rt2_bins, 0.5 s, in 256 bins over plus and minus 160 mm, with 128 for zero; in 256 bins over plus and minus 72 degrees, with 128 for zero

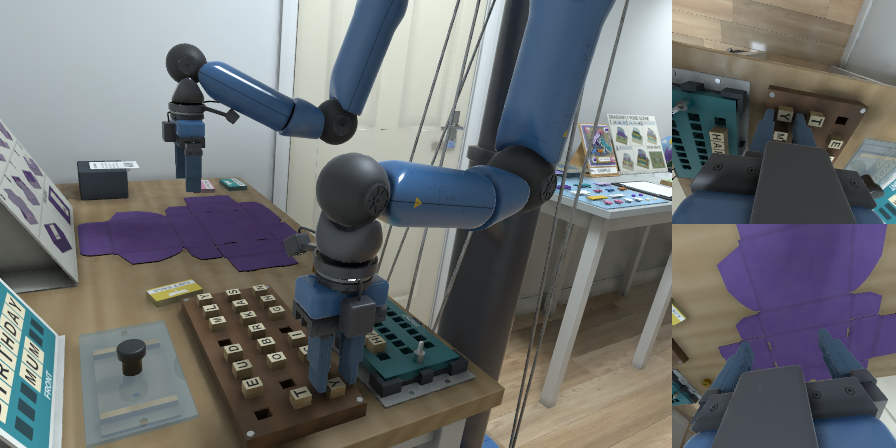R 475 -283 111, 0 0 -100, 0 -100 0, 94. L 423 281 23, 0 0 -100, 100 2 0, 29. Base. Camera 663 676 369, -47 -82 -33, -88 46 9

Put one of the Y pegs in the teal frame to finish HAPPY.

0 128 128 128 128 128 128 0 128 129 122 128 128 128 255 128 128 128
